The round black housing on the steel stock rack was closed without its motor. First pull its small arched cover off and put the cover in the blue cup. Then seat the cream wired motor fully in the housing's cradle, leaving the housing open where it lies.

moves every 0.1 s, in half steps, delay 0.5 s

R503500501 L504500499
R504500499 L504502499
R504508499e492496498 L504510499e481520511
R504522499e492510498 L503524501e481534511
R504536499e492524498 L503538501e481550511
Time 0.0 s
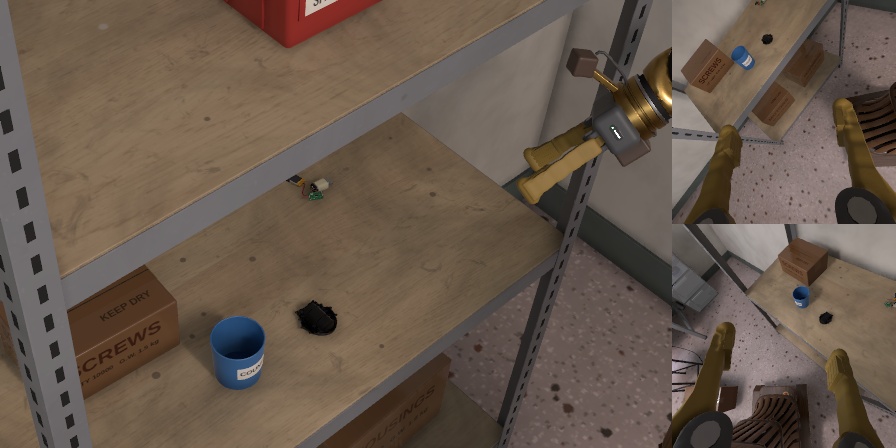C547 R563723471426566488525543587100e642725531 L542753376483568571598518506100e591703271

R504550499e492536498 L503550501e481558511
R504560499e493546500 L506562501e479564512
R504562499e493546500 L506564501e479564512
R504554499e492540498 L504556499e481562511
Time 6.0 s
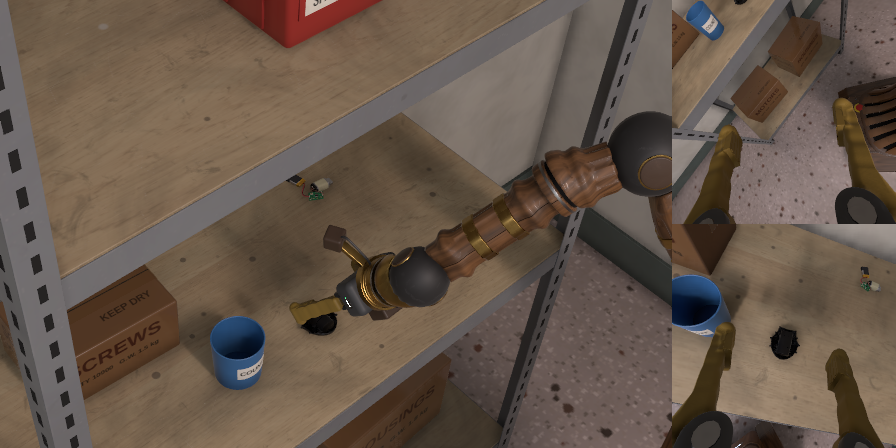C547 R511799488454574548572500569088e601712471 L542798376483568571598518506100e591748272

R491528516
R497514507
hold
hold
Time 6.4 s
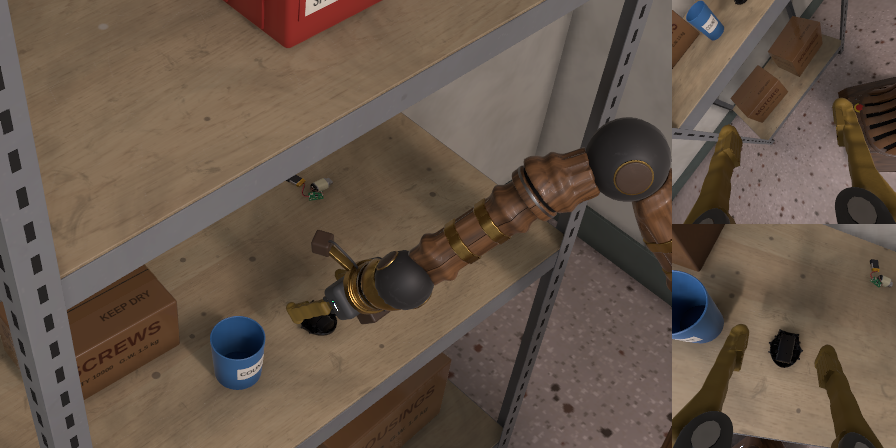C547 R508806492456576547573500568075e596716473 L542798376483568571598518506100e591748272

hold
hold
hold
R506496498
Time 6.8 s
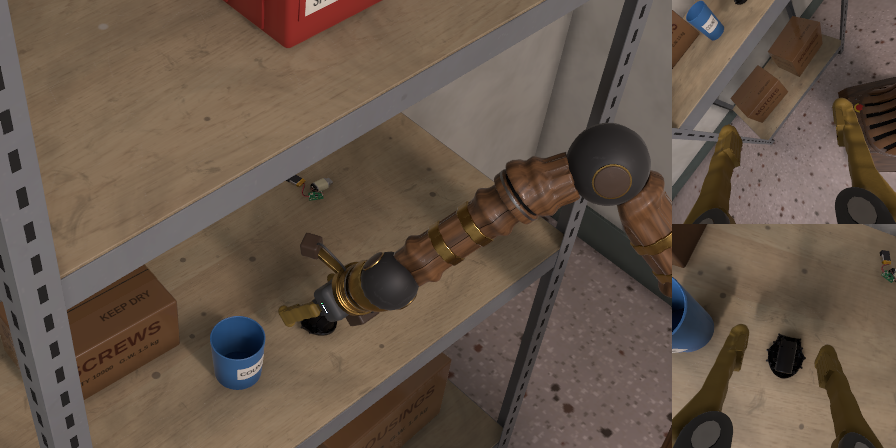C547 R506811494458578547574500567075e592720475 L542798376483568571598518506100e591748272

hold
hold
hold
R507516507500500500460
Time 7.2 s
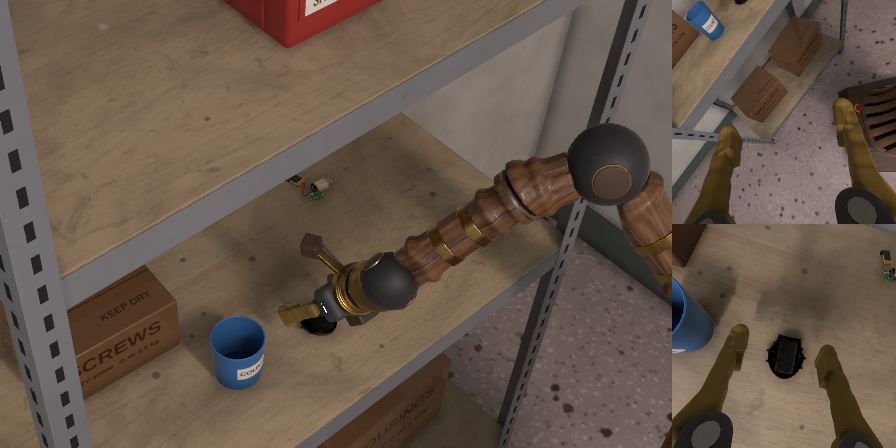C547 R506811494458578547574500567075e592720475 L542798376483568571598518506100e591748272

R511532517499500498460
R512540518499500498460
R509534513
R507528507
R505524504500500500461
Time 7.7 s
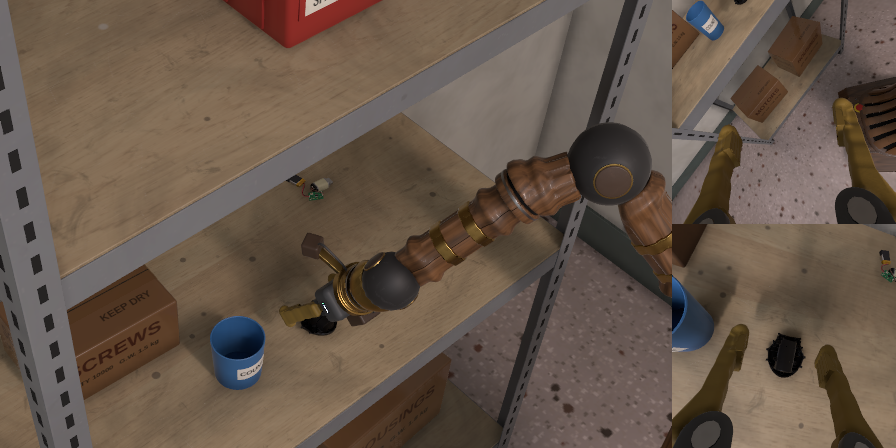C547 R506811494458578547574500567075e592720475 L542798376483568571598518506100e591748272

R504520499
R503516498
R503510498
hold
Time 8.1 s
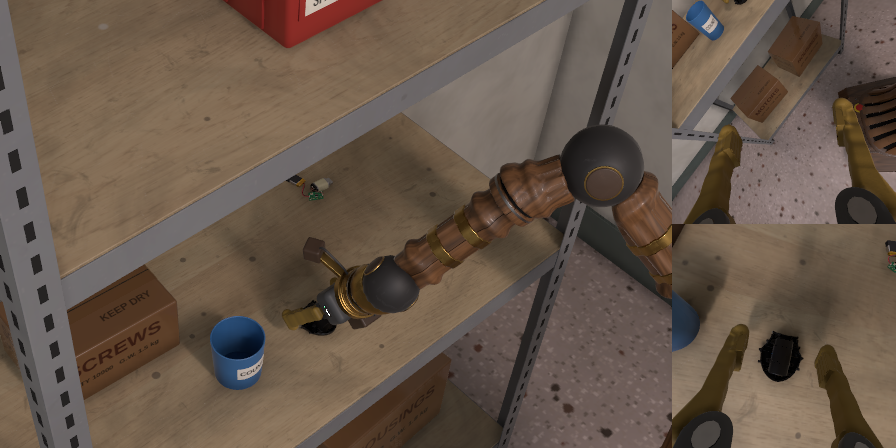C547 R508817497459578546574500567071e590722476 L542798376483568571598518506100e591748272

hold
R504506499499500498490
R504506499499500498490
R504506499500500500490
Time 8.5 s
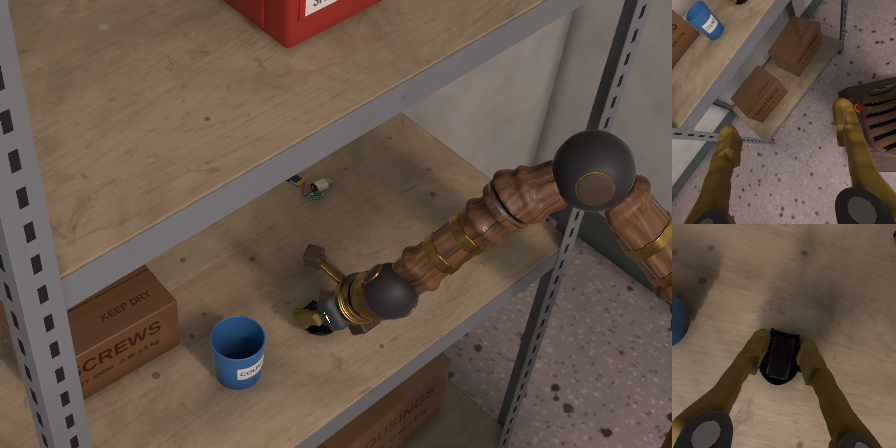C547 R508820497459578546574500567032e588724476 L542798376483568571598518506100e591748272

R503506501500500500476
hold
hold
hold
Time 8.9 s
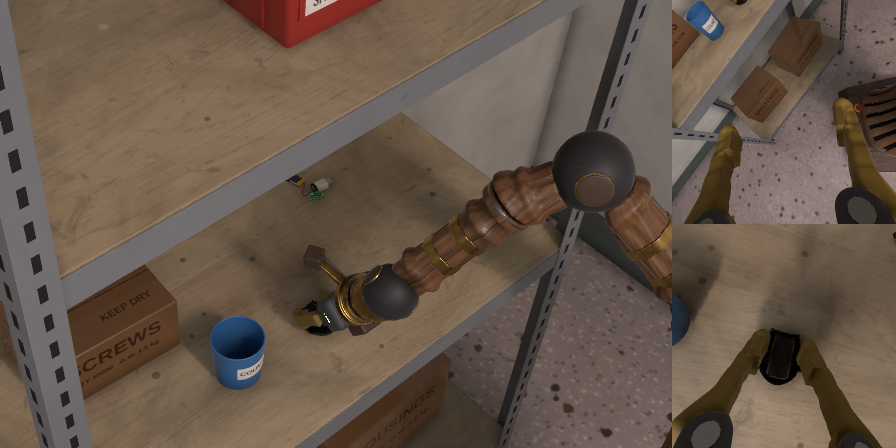C547 R508820497459578546574500567028e588724476 L542798376483568571598518506100e591748272

R504498499
R504492499
R504478499
R503466501
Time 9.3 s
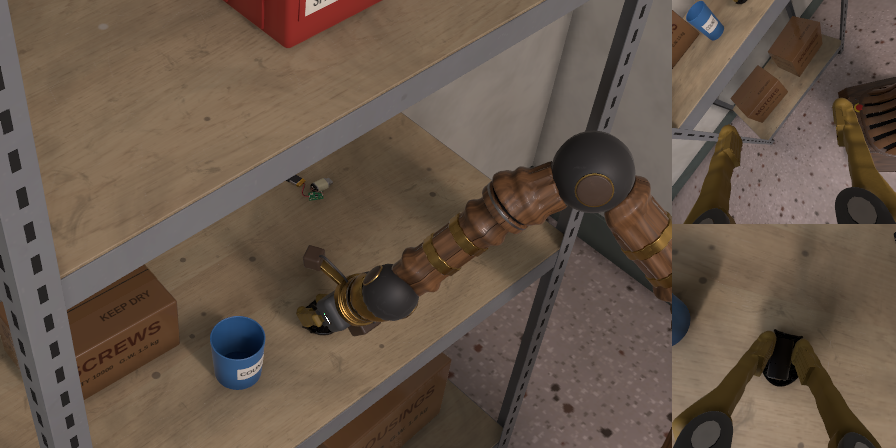C547 R508820497458578546574500567020e588724476 L542798376483568571598518506100e591748272

R503456501
R503454501
R504464499
R504480499
hold
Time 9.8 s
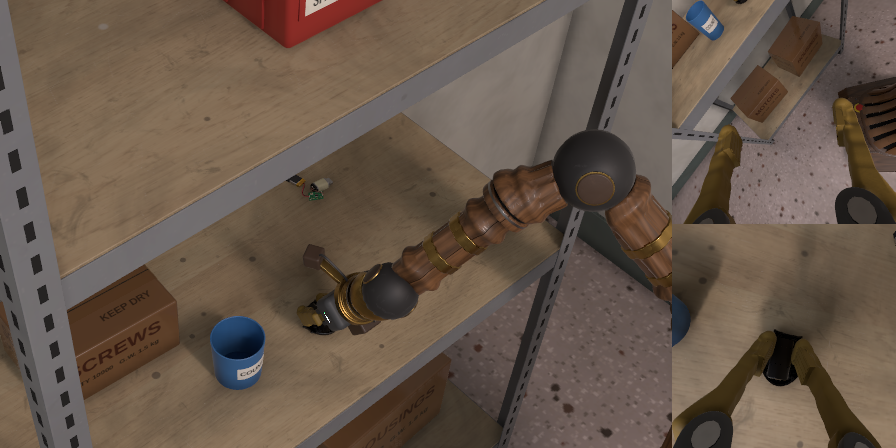C547 R508819497459579546574500567019e590723476 L542798376483568571598518506100e591748272

hold
hold
R490482490501492502500
R477464480501484502500
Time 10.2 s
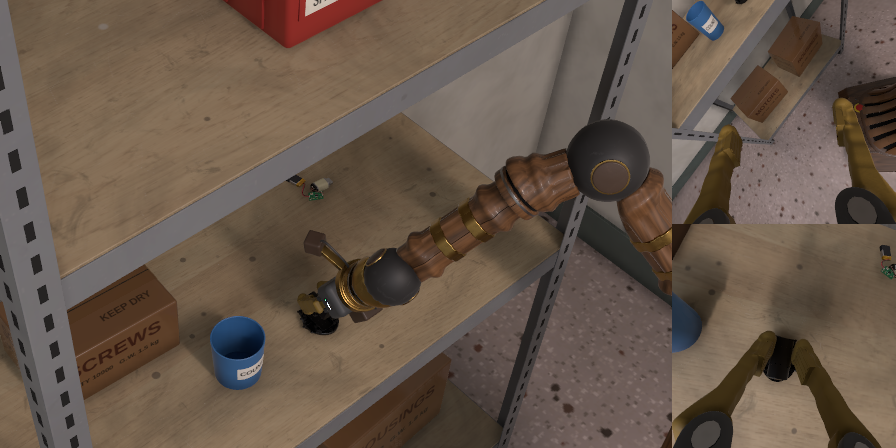C547 R508812497459579546574500567019e593720478 L542798376483568571598518506100e591748272

R459442465502476503500
R448434456501470504500
R432440442501466504500
R422454435501464504500
R416478429502464503500
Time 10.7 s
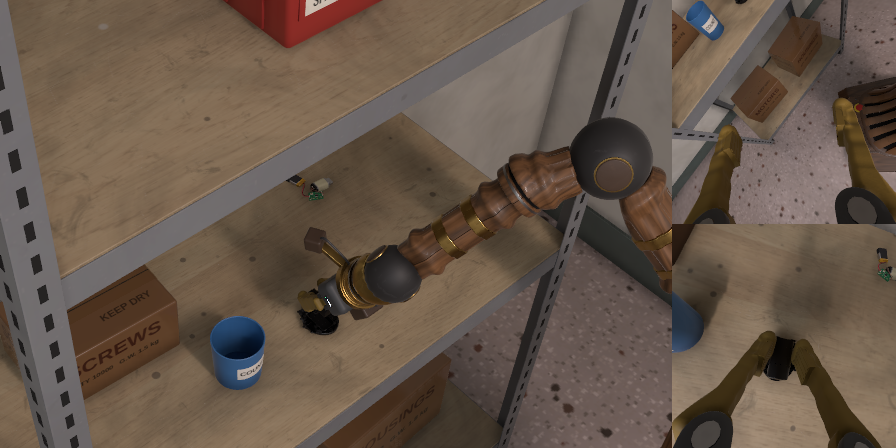C547 R507810496458578545573500569019e594720478 L542798376483568571598518506100e591748272

R418494433503464505500
R431504441503470505500
R446506452501476504500
R467506469501484504500
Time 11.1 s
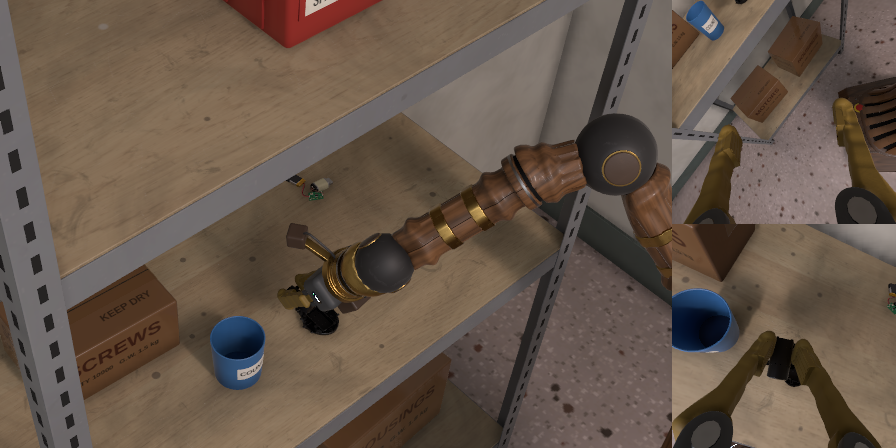C547 R497800488449577538560500580019e593721479 L542798376483568571598518506100e591748272

hold
R498500494
hold
hold
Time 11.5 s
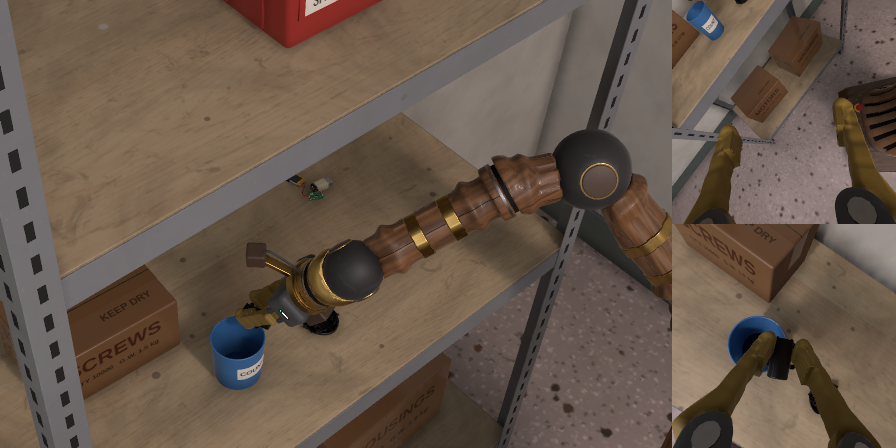C547 R484799478442576529545500589019e587725477 L542798376483568571598518506100e591748272

hold
R503514498
R503530498
R503538498
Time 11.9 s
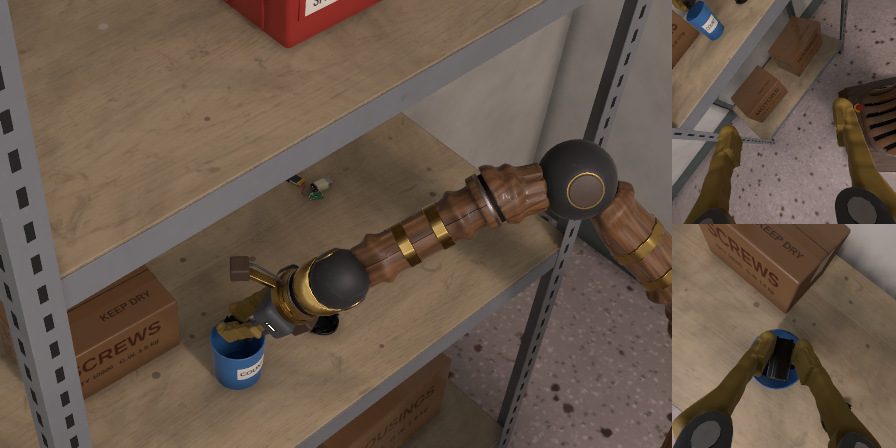C547 R480800475439575525539500592019e585728476 L542798376483568571598518506100e591748272

R504534499500500500510
R504522499500500500506
hold
hold
hold
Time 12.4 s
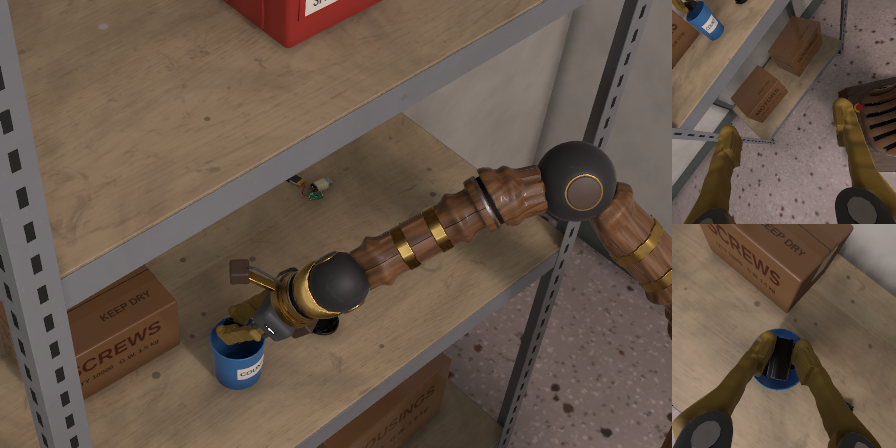C547 R479803474439575525539500592019e583729476 L542798376483568571598518506100e591748272

hold
R506486498e483518492
R509472496
R511458495
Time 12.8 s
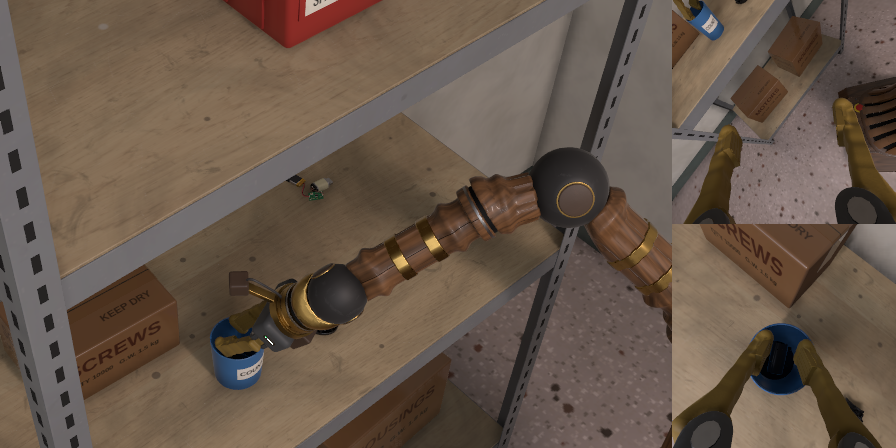C547 R479807474439575525539500592026e582730475 L542798376483568571598518506100e591748272

R511452495
R509454496
R508460497500500500534
R506470498
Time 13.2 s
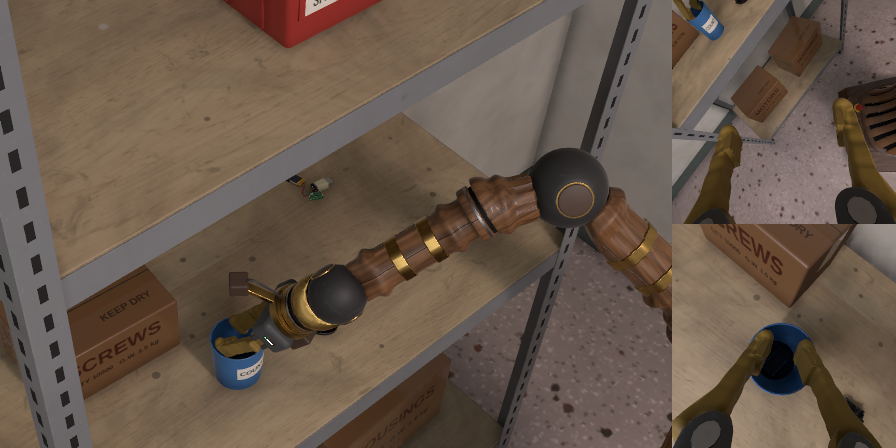C547 R480806474439575525539500592026e583729475 L542798376483568571598518506100e591748272

R504480499
R504488499
hold
hold
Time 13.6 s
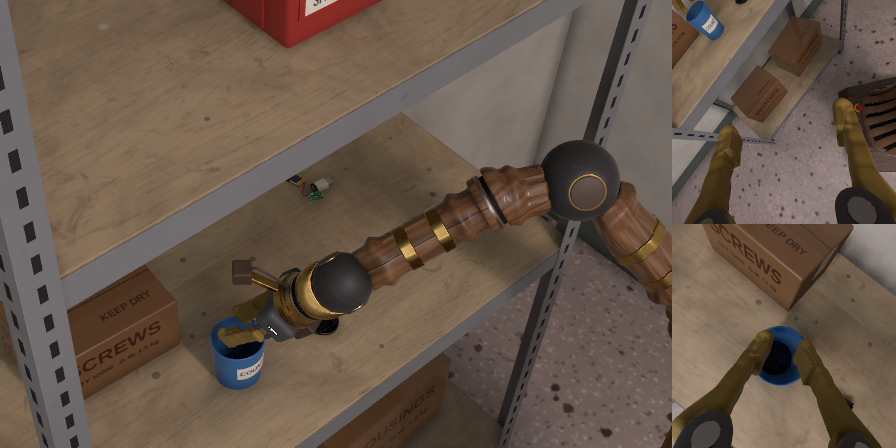C547 R481799474439575525539500592026e586726476 L542798376483568571598518506100e591748272

hold
hold
hold
R504500502501500502500
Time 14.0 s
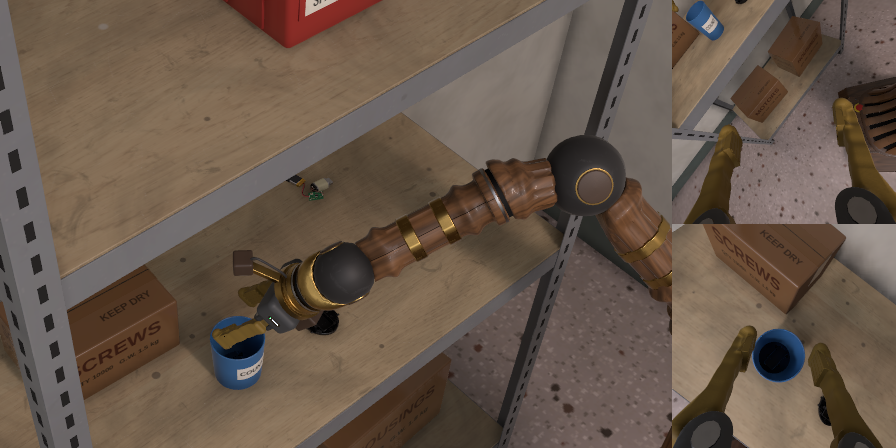C547 R481795473440575525539500592060e587726476 L542798376483568571598518506100e591748272

R497500514501500504500
R488500532500500510500
R476500560498502516500e473536511
R467500590500504522500e472542516
R462498618502502528500e471548522
R464496643503500532500e474554532
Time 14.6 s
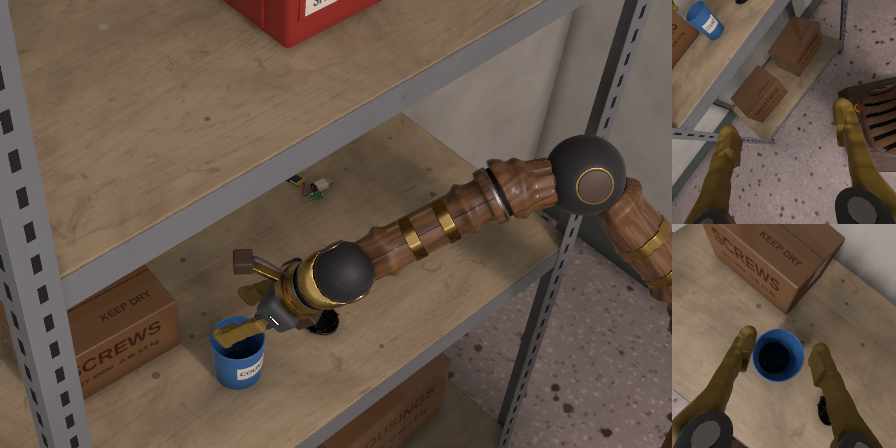C547 R481795474439575525539501592060e587726476 L542798376483568571598518506100e591748272

R470496663505496535500e477558540
R486498674508492536500e478562546
R505500678511486534500e483564550
R524502677515480529500e486568553
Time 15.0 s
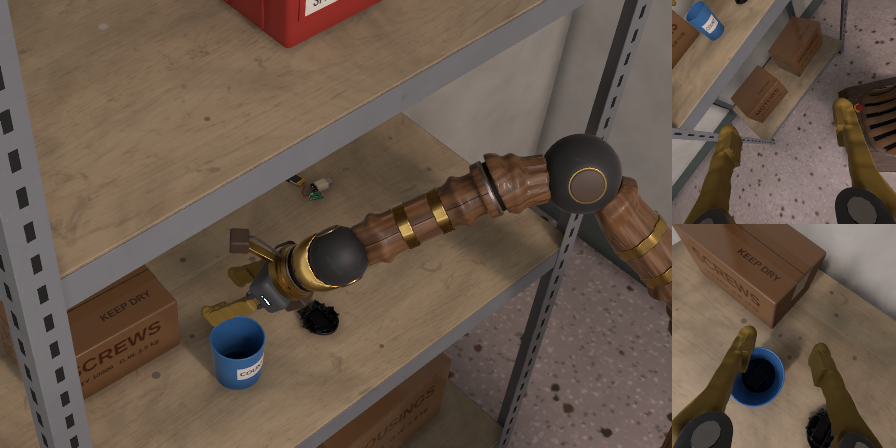C547 R475796487432568526540505591060e586728479 L542798376483568571598518506100e591748272

R539502672519476524500e489574558
R560512655518470516500e493576558
R580520635518466505500e493574551
R594530610515462494500e494572541
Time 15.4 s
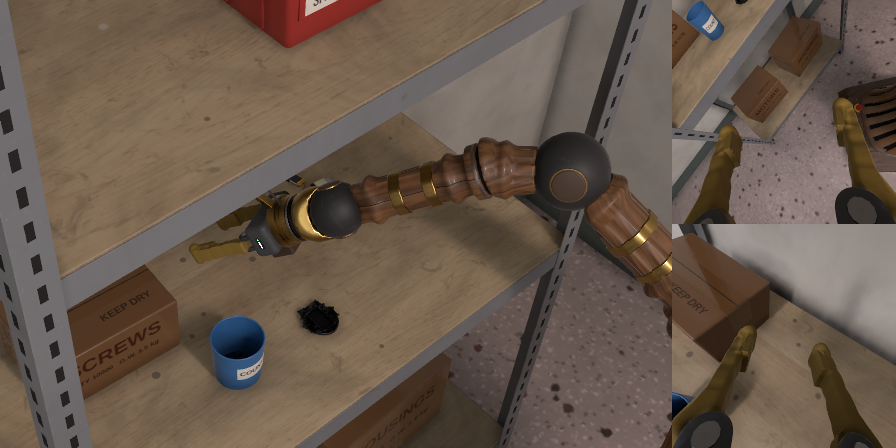C547 R470796516419553525535510593060e585734486 L542798376483568571598518506100e591748272

R606538588512462485500e493570536
R612544569508462476500e496568534
R615546552504466471500e497564531
R614544539502470467500e497560528
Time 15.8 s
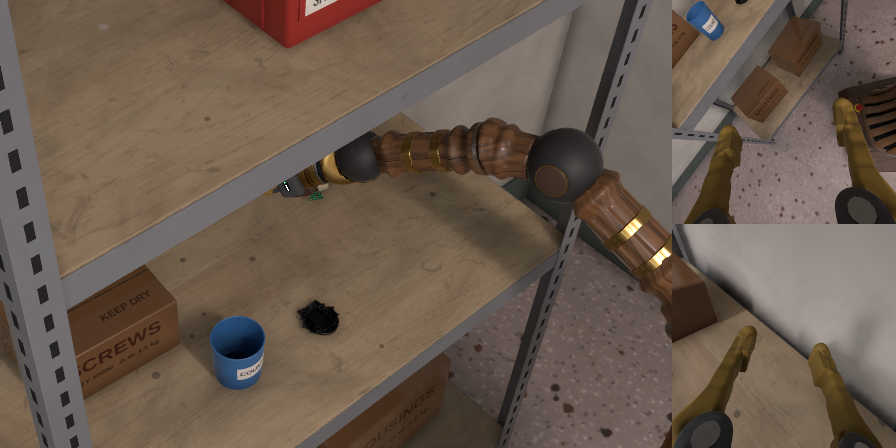C547 R477797544410542515518503598060e587742497 L542798376483568571598518506100e591748272

R606540527499474470500e499556523
R590532519498480472500e496550519
R570524510497486478500e495544513
R547514505500492486500
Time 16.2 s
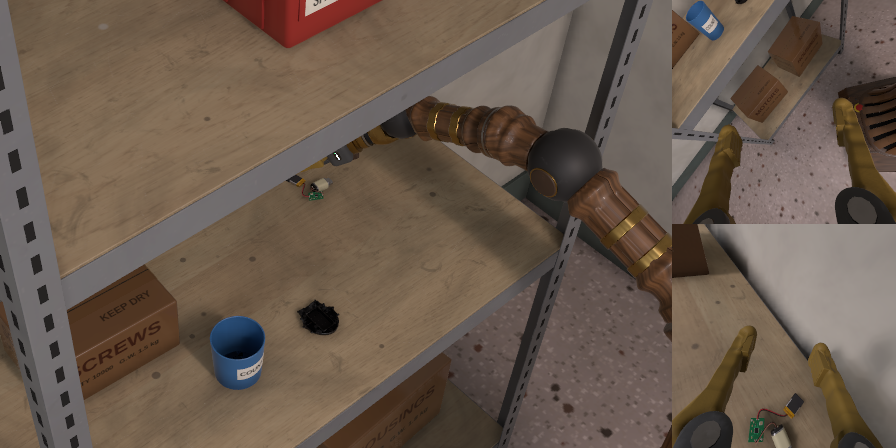C547 R492803557413549500499497600060e589748503 L542798376483568571598518506100e591748272

R527508501500496493500
hold
hold
hold
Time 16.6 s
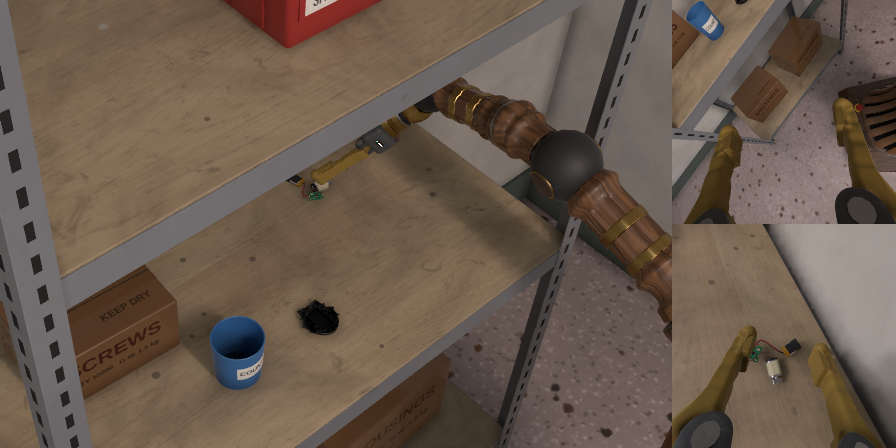C547 R509810563425564487483499598060e591753508 L542798376483568571598518506100e591748272

R504496495500500500500
hold
R500504493503494501472
R490522490509482506500
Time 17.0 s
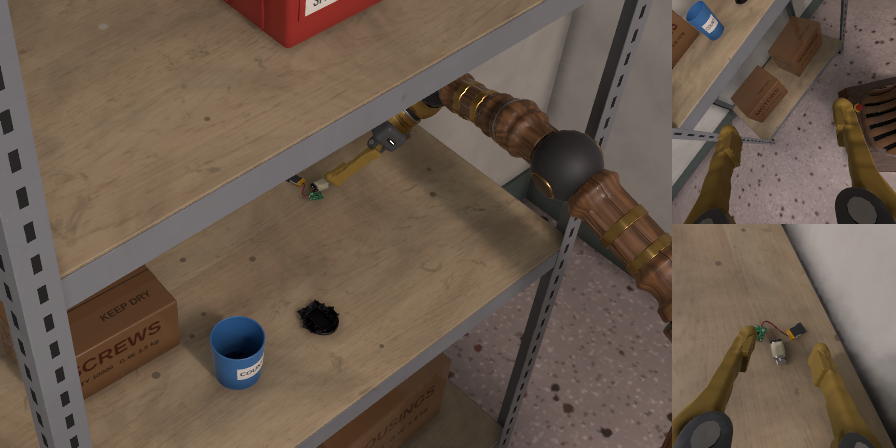C547 R512812563427567486481500598060e592753508 L542798376483568571598518506100e591748272

R487536487513474508500
R489540488512476507500
R498534489508484504500
R503528491
R507524493501498502496
hold
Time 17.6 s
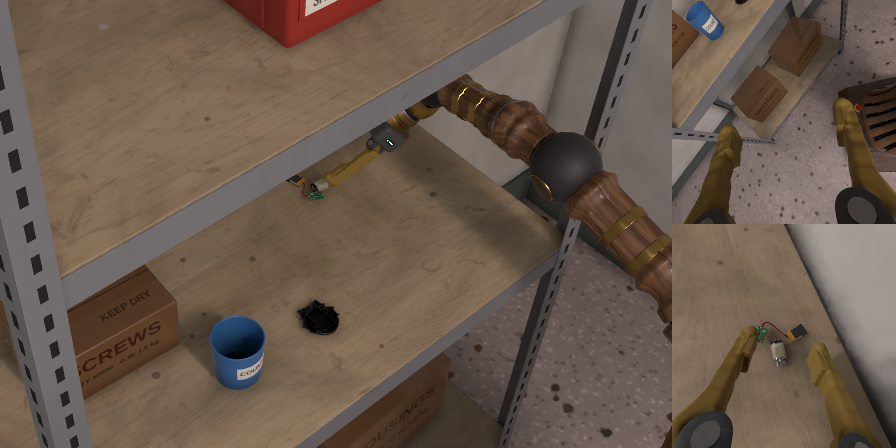C547 R511814563427566483475497597041e591758510 L542798376483568571598518506100e591748272

R507506493
hold
hold
hold
